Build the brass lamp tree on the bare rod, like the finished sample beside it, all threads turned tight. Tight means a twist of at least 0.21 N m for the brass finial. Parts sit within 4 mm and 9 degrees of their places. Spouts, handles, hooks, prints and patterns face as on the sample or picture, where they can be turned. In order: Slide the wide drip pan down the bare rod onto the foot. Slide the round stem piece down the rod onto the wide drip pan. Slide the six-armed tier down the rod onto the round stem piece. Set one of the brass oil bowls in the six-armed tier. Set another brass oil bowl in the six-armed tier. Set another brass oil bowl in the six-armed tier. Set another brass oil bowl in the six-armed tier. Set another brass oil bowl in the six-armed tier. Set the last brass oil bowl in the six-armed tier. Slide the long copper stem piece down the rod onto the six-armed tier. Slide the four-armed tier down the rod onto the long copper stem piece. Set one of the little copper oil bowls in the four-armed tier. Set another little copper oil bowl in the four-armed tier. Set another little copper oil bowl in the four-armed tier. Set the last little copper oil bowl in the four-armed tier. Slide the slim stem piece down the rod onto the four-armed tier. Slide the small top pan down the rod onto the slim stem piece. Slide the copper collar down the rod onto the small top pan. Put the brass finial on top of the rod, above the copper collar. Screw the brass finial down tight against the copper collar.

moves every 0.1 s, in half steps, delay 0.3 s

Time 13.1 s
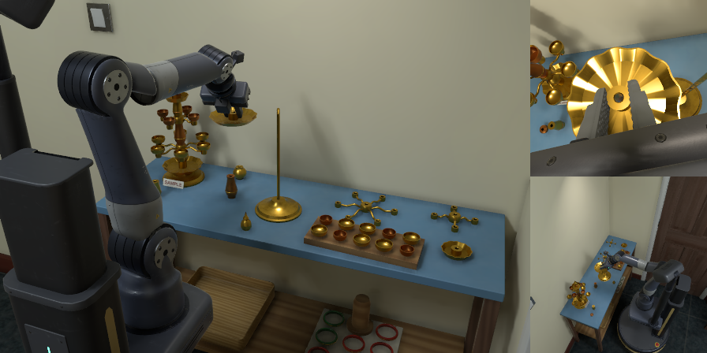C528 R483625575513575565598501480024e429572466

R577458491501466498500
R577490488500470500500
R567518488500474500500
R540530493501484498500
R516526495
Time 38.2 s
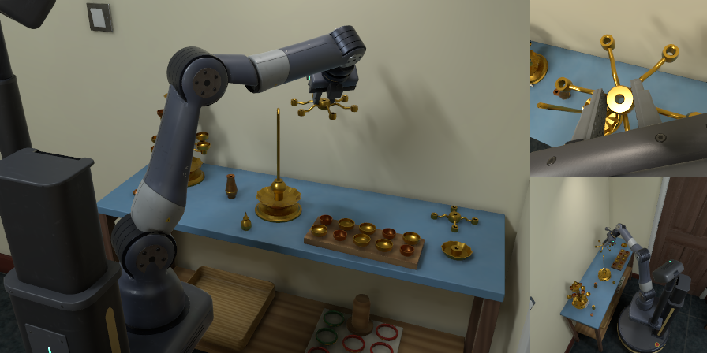C528 R535614570491575566599500513030e465576493

R416500505500510500500
R433522502500508500500
R460530500
R484526498500502500500
R498514499
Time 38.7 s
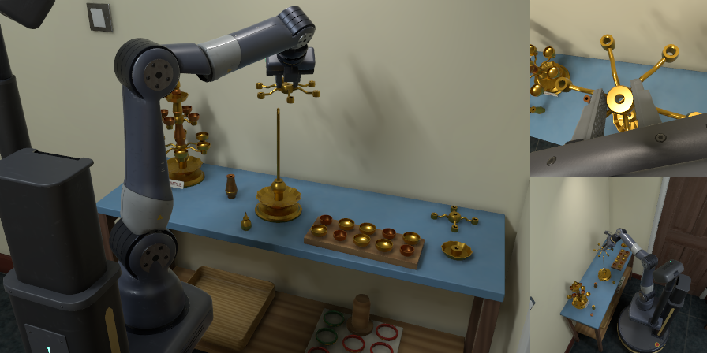C528 R514609572498574567600500503030e447572485

R501502498
hold
hold
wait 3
R501500498
hold
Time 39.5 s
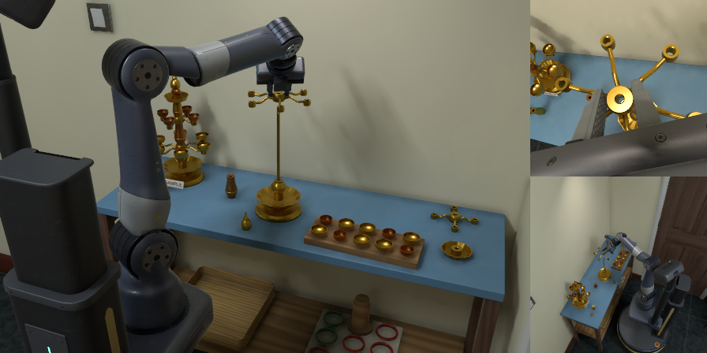C528 R510613572499574567600500501030e443571482

R501498498
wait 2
R498502499500496500500
R497504500500490500500
R497510500502486501500
R498516499502484501500
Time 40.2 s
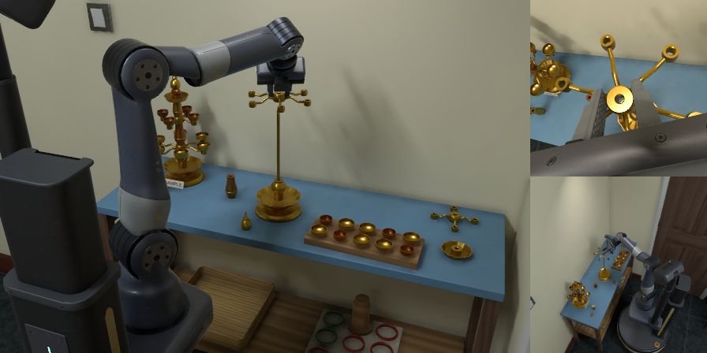C528 R510614571498575567600500503030e443571483

R498520499
R498522499500496500500
R498524499
R500530500
R498548499
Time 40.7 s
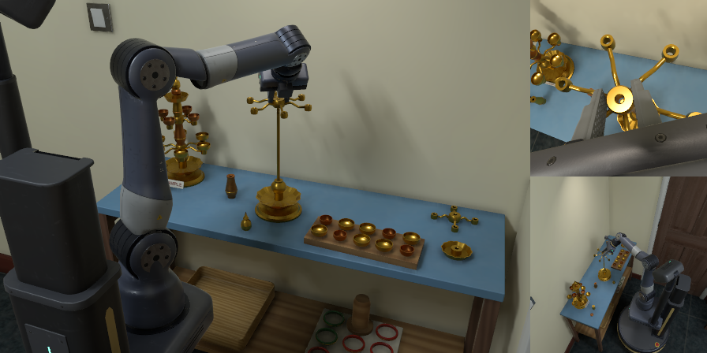C528 R510619572491574566599500513030e446571484

R500570497
R501588498
R501600498
R498604499
R498604499
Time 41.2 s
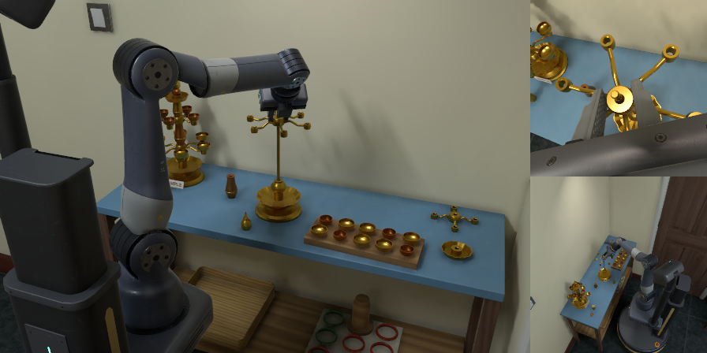C528 R510632572491574567599500513030e447571485

R500600497
R500594497
R501572498
R501546498
R500522497
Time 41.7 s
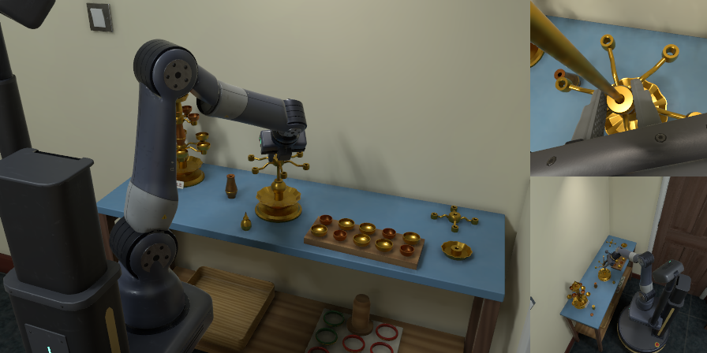C528 R510661572491574567599500513030e455573491

hold
hold
R500500500
hold
hold
R500500500500500500516
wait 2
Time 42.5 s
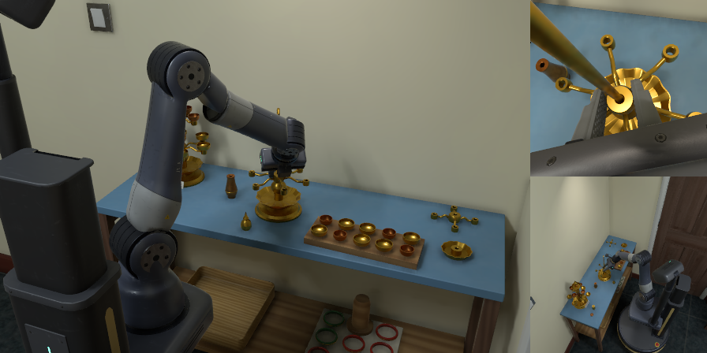C528 R510670572491574566599500513030e460575494

hold
hold
hold
R500490490
R503478480
R510472463498500499500
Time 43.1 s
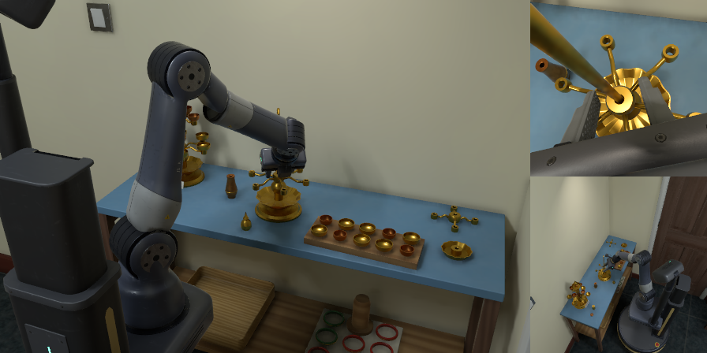C528 R510670572491574566599500513046e460575494

R521470448496500499504
R545476437488500499500
R567484431482498497500
R583496437480498497500
R592506444477500498500
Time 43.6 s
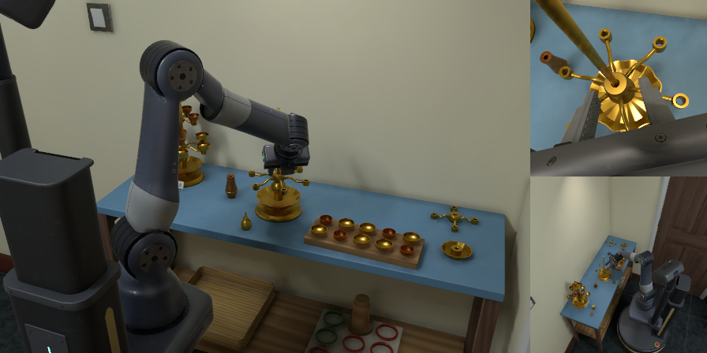C528 R514664562492576565599500513050e457574489

R597514451474500495500
R597516455474498495500
R599518455474498495500
R598518453474498495500
R595516454474498495500
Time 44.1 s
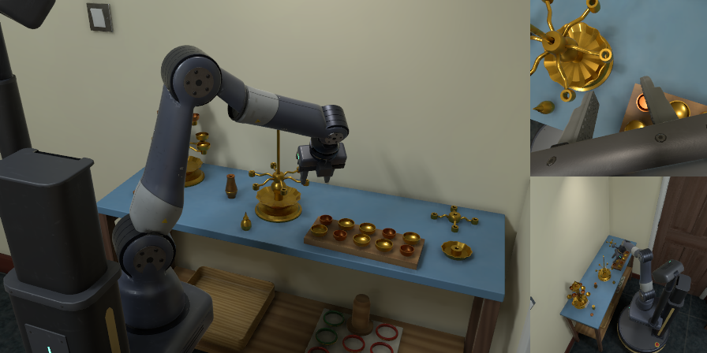C528 R538665546494588547599500514050e472579491

R597516455474498495500
R597516455474500495500
R595516454475500494500
R593522453476498495500
R588530456476498495500
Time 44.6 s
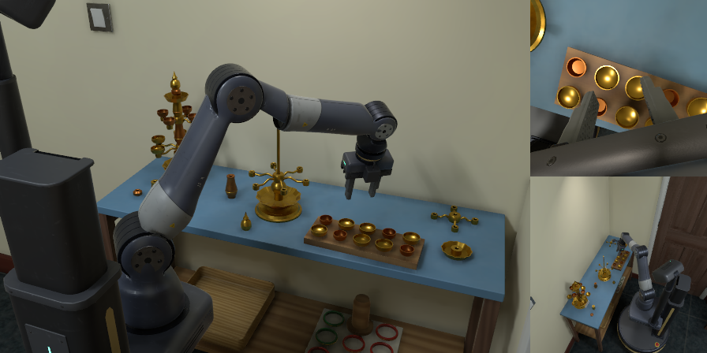C528 R562669535496597526599500516050e487588495

R573542463481498496500
R554550471485498496500
R530544483
R512530494497500498500
R501512498
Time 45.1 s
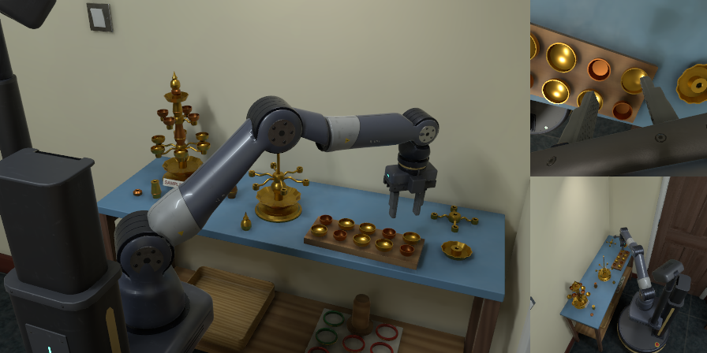C528 R586677522499600504598500517050e506606498

hold
hold
hold
hold
hold
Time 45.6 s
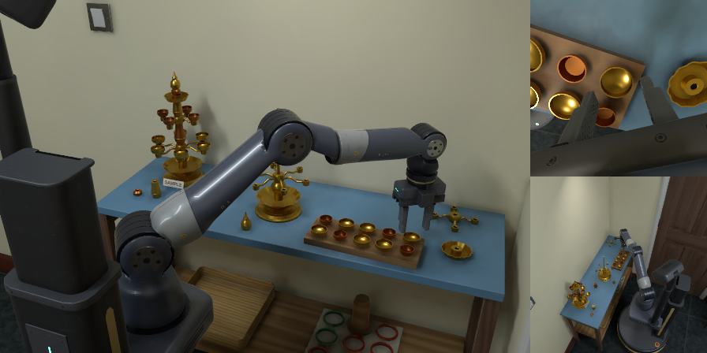C528 R591684520500600500598500518050e510612498

R497498500
hold
R497498500
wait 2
R497508500
R499520502
R499530502
R497534500
R497524500
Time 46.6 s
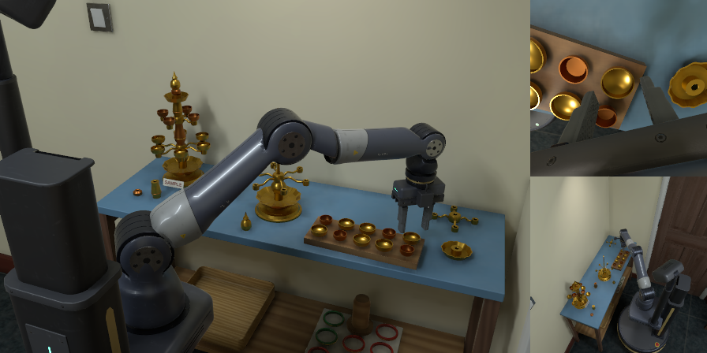C528 R590685520500600500598500518050e510611498

R498512499
hold
hold
R497498500500500500460
R497498500500500500460
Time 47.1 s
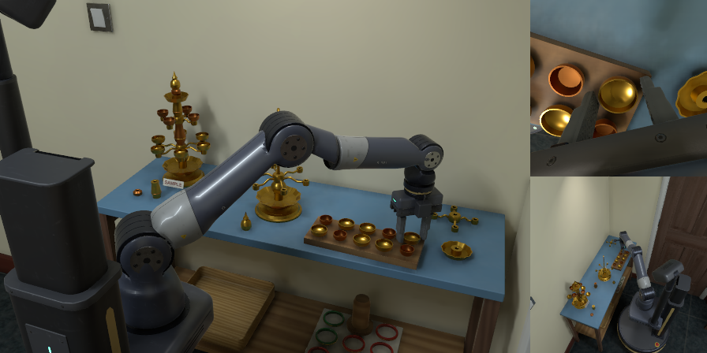C528 R590692521500600500598500518050e511613499

R498498499500500500460
R500498500500500500490
R500498500500500500490
R498498499500500500490
R498498499
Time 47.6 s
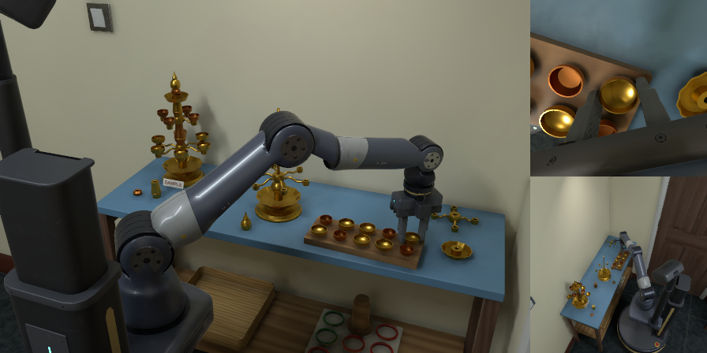C528 R590692521500600500598500518041e511613499

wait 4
R498484499
R496466502
R489444512
R479430524498502499500
R463426542500506500500
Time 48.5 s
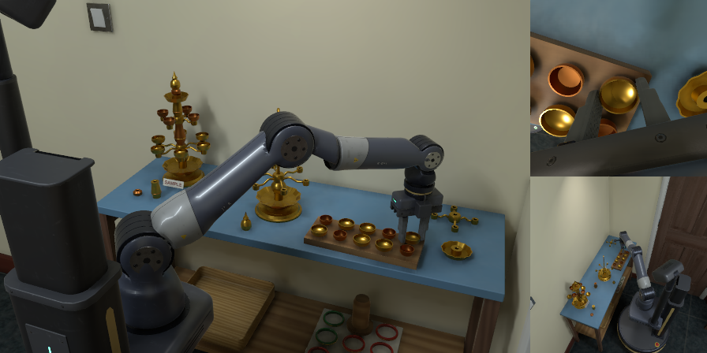C528 R590690521500600500598500518041e510612499

R448434559500508500500
R441444568500508500500
R436450575500510500500
R436456575500510500500
R435460573502510501500
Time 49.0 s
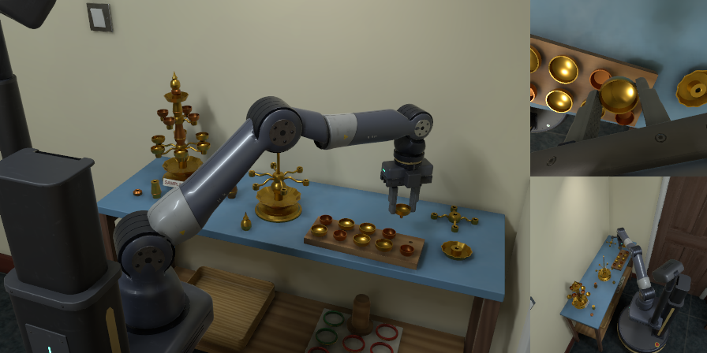C528 R581673532501600500599499513041e501602503

R435460573502512501500
R430460573500512500500
R427462567500512500500
R425464563502512501500
R420464560502512501500
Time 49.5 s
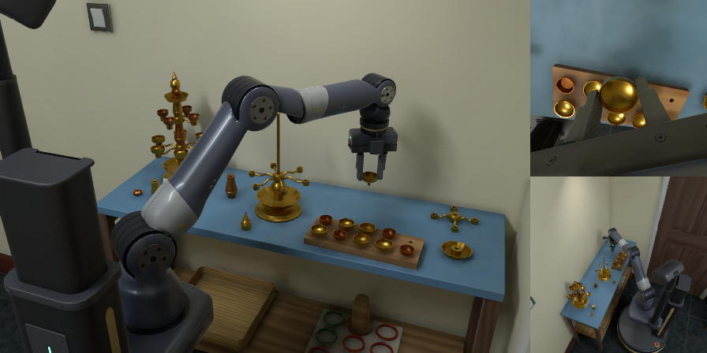C528 R564661553501600500600499503041e489595511

R417468557499512502500
R415468559499512502500
R418472559500510500500
R414476558502510501500
R413482555502510501500
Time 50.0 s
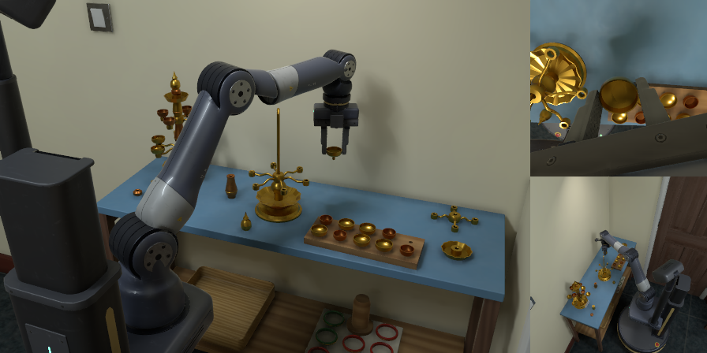C528 R544653568500600500600500492041e479590514

R413498552500510500500
R414516548500508500500
R427538537502506501500
R442550527502506501500
R468546513
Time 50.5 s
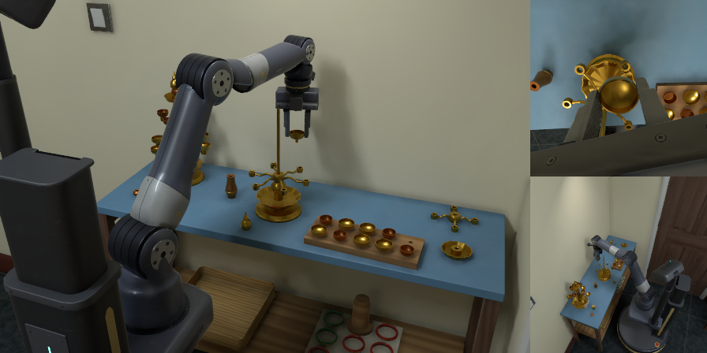C528 R521648585501600500598499482041e468586518

R486532505500502500500
R497514500
hold
hold
hold
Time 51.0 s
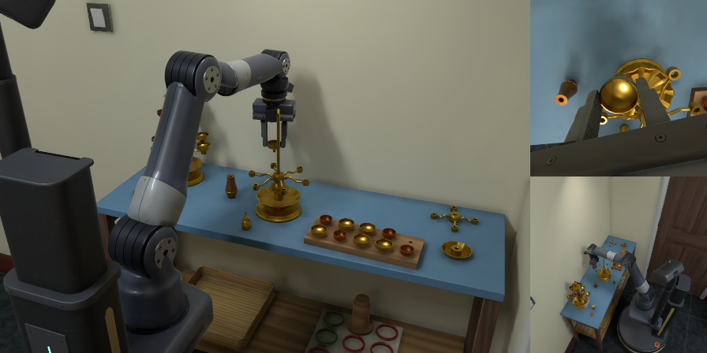C528 R508659591500600500598500478041e463586521

hold
R501500496
hold
R502498497
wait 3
R498508493
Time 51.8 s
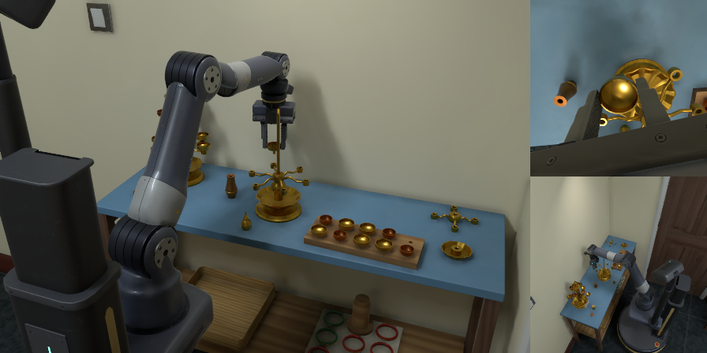C528 R508660591500600500598500478041e463586521

R494516488
R494522488
R497526490
R499522494
R500518497
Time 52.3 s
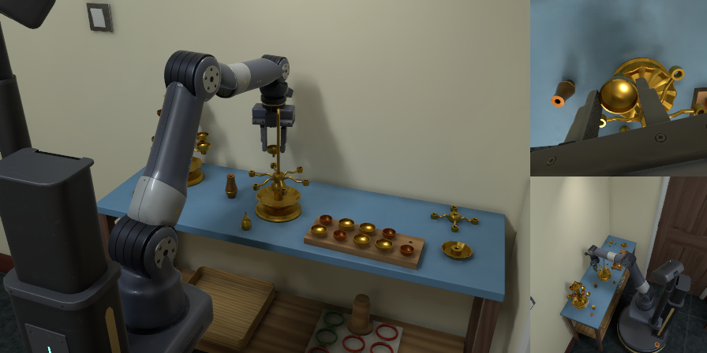C528 R508662590500600500598500478041e463586520

R500516497
R500514500
R501510498
R500506497500500500510
R500502497500500500509
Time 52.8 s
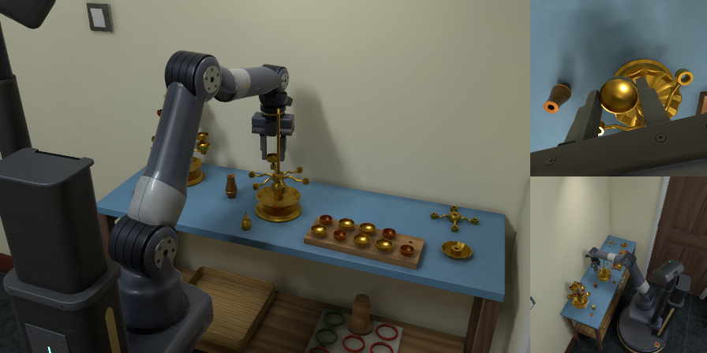C528 R508668589500600500598500478041e463586520

hold
hold
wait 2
R500484500
R501464498
R512440491500498500500
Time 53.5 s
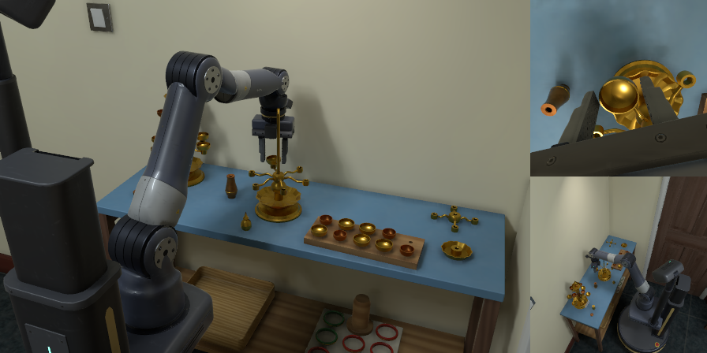C528 R508669589500600500598500478050e464586521

R526422482500496500500
R539420474497494500500
R550424467496492502500
R560430457496490502500
R564436448496488499500
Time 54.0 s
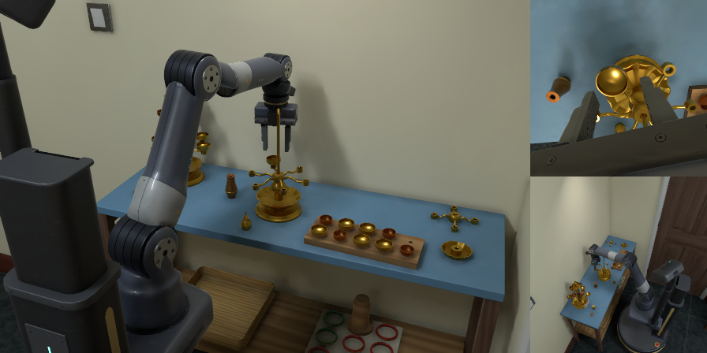C528 R510658587500600500598500479050e464585518

R563456437496488499500
R555482427497488500500
R545514417500486500500
R532540414503484500500
R518558416503486500500
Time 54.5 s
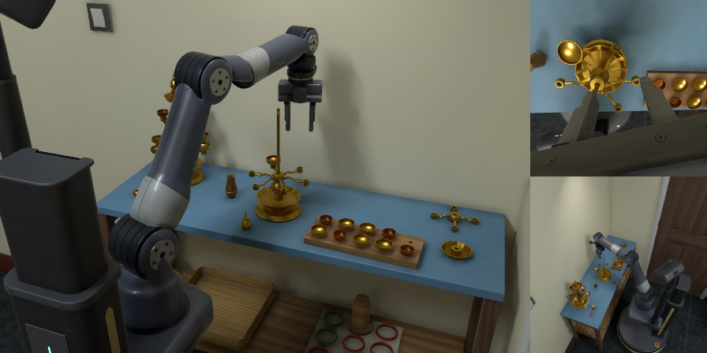C528 R526640575500600496599500489050e470585515

R510570420503488500500
R506576429501488498500
R503580432501488498500
R499584434503488500500
R500584437503490500500
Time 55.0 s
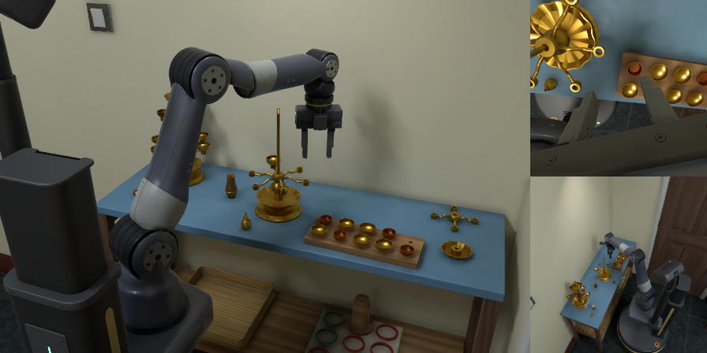C528 R534652552500600498600500502050e468580503

R499580444503492500500
R499574454500494500500
R499554472500496500500
R501536486
R499516494
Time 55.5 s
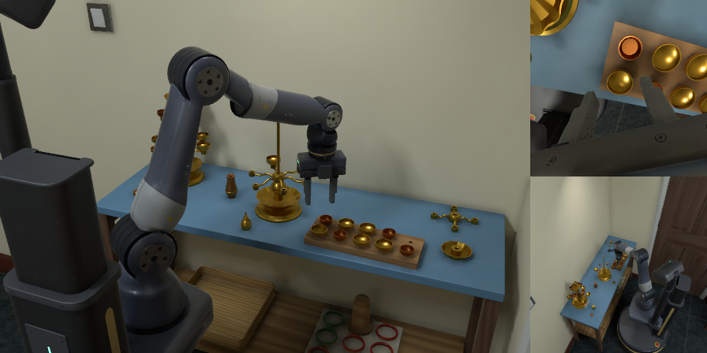C528 R535675535500600500599500513050e469579497

hold
hold
R500498500
hold
hold
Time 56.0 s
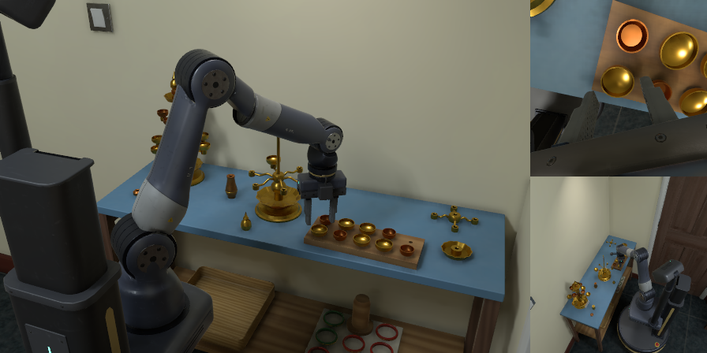C528 R535684531500600500599500514050e472580497

hold
R499500502
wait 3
R498510499
R499522502
R499532502
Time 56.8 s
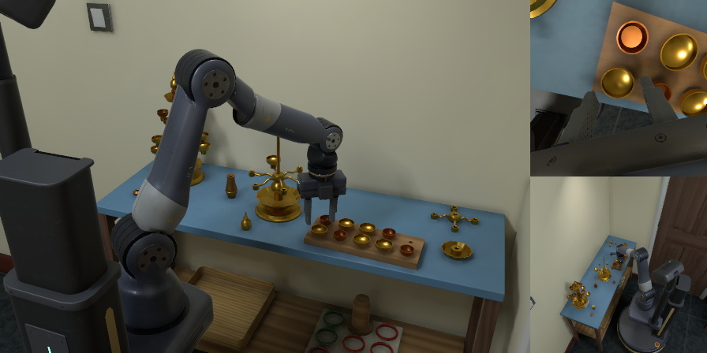C528 R535684531500600500599500514050e472580497

R500534500
R500522500
R500510500
R498504499
hold
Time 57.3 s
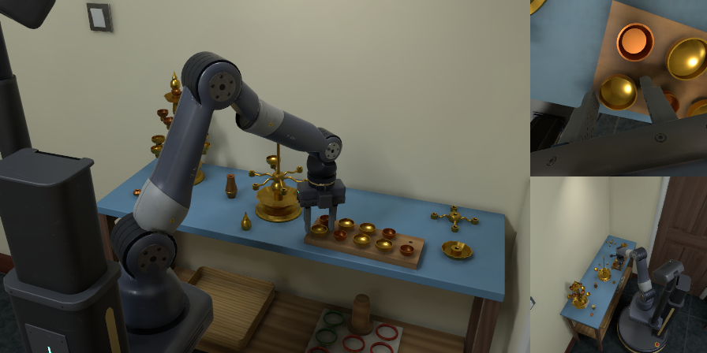C528 R535691531500600500599500514050e475582499

hold
R500498500500500500460
R500498500500500500460
R500500500500500500460
R500500500500500500490
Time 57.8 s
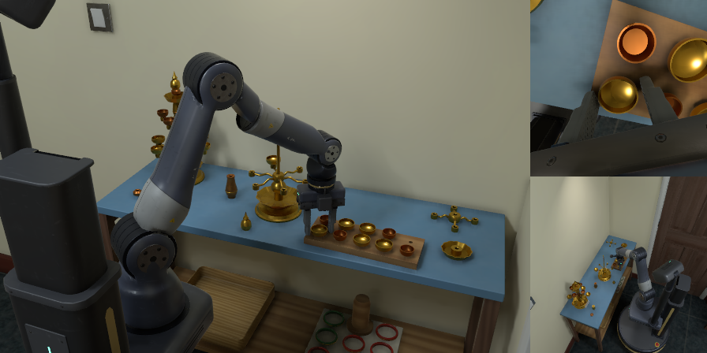C528 R535692531500600500599500514046e475582499

R500500500500500500490
R498500499500500500490
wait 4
R500484500
R500466500
R496438502
R492416507
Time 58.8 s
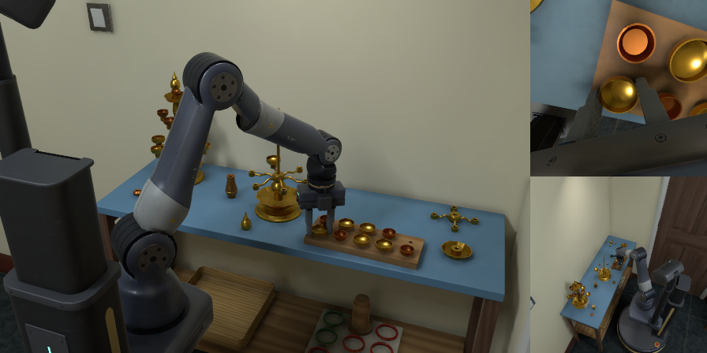C528 R535692531500600500599500514041e475582499

R481404516500502500500
R470402527500504500500
R460406537500504500500
R452416544500506500500
R446436552500506500500
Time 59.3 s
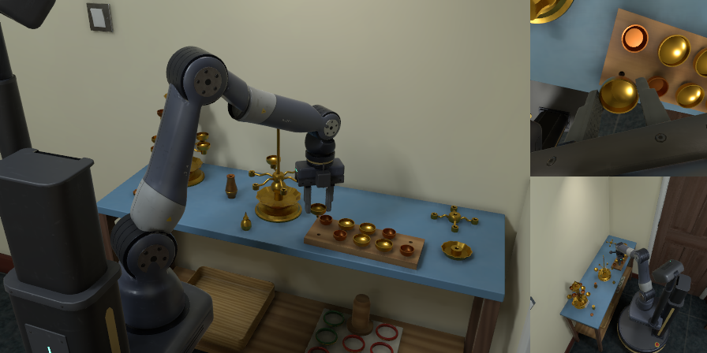C528 R532671534500600500599500513041e464576495

R442458557500506503500
R447490550500506503500
R459516541500504500500
R474528525
R490528510502502501500
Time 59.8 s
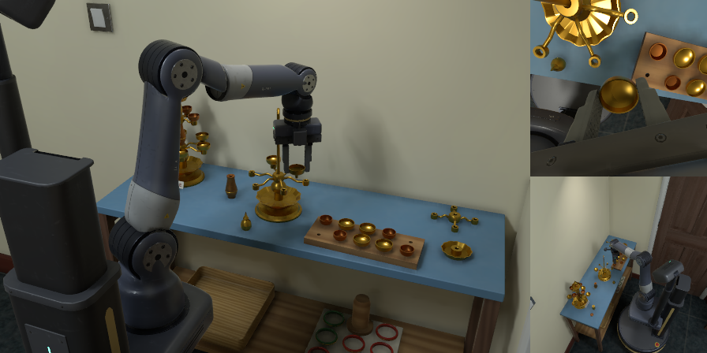C528 R518654548500600500600500508041e455574495

R499516502
hold
hold
hold
R499506492
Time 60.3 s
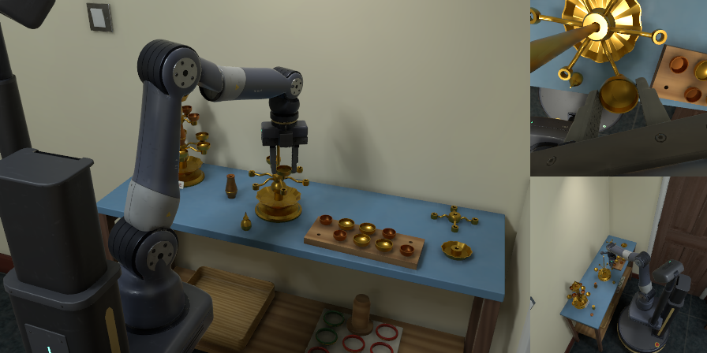C528 R513660553500600500600500506041e455575496

R498514486
R500522487
R500526493
R501524496
R500520497
R500516500
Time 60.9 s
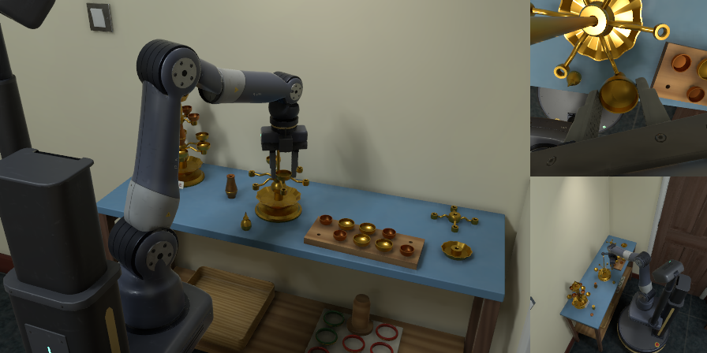C528 R513663550500600500600500506041e456575496

R500514500
R498510499
R500506500500500500510
R500502500
hold
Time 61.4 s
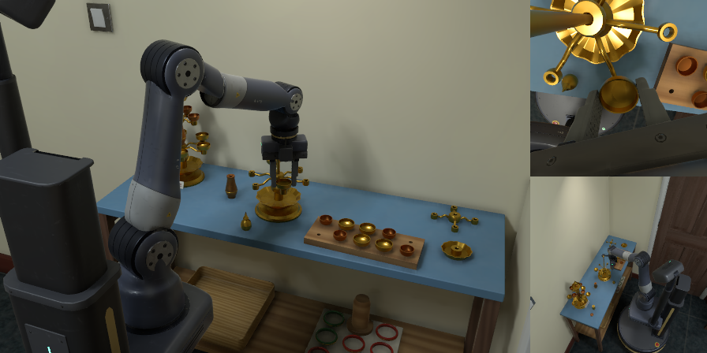C528 R513668550500600500600500506041e457575497

hold
hold
hold
R501484498
R502468497
R515456494500496500500
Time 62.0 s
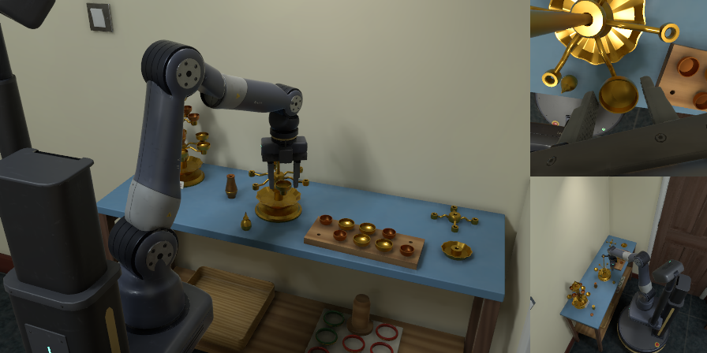C528 R513669550500600500600500506051e457575497

R534454488498494499500
R561470479498490499500
R584494471500484500500
R594518468500482500500
R593538470498484499500
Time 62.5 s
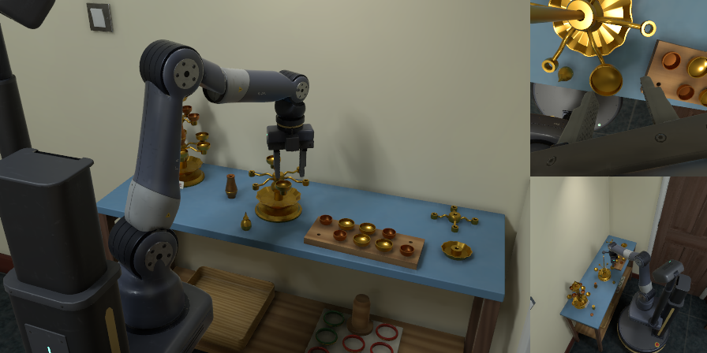C528 R520659548500600499599500510051e458575496

R586556475498486499500
R578568479501486498500
R566572482501488498500
R554570485501492498500
R532554491501494498500
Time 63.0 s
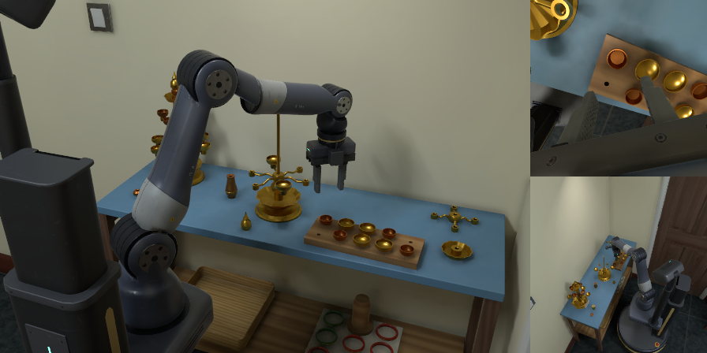C528 R545671540500600499597500526051e476583501

R511534496
R501516498500500500500
hold
hold
hold
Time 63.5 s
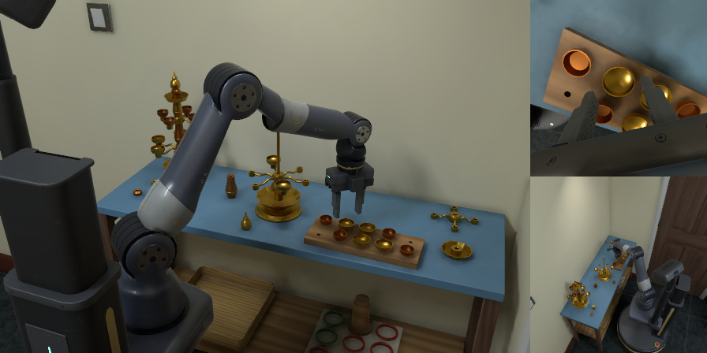C528 R553684538500600500595500530051e485589503

hold
R500510500
R500522500
R500532500
R500536500
R500526500
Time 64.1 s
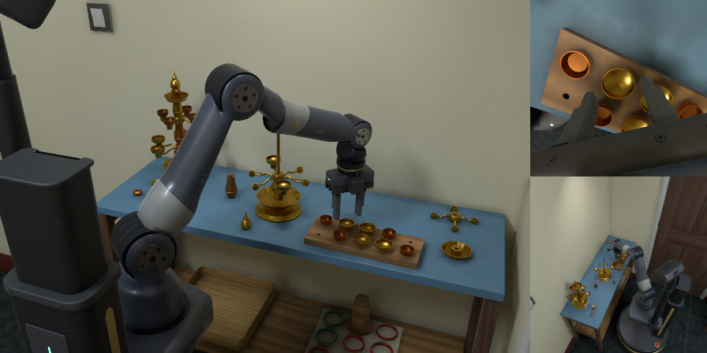C528 R553686538500600500595500530051e485589503

R498510499
R498502499
hold
R500498500500500500460
R500498500500500500460
